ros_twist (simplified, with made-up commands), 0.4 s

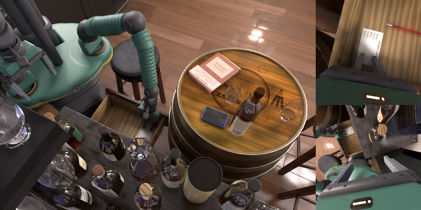R 358 -119 547, 0 0 -100, 31 -95 0, 110. L 504 178 16, 12 -29 -95, -92 -40 0, 31. Base. Camera 979 -85 1172, -41 30 -86, 64 77 -4

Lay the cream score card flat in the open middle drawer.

right_twist: {linear: {x: -0.001, y: 0.000, z: 0.000}, angular: {x: 0.00, y: 0.00, z: 0.00}}
right_gripper: {position: 0.110}
left_twist: {linear: {x: 0.048, y: 0.020, z: -0.001}, angular: {x: 0.00, y: 0.00, z: 0.00}}
left_gripper: {position: 0.032}
cmd_vel: {linear: {x: 0.000, y: 0.000}, angular: {z: 0.000}}
